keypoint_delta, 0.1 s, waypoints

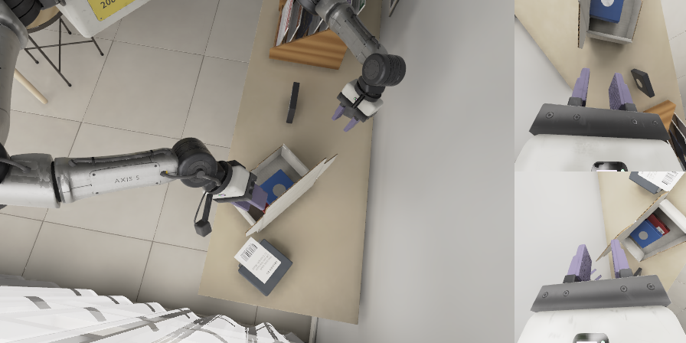R 10 731 193, 65 73 -22, -73 68 11, 34. L 256 840 445, -32 90 -28, -66 0 75, 34. Camera 1891, 2 94 33, 100 -3 0

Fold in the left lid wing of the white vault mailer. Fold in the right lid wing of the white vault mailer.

R512517473476530505471517528 L500500500501501499501501500
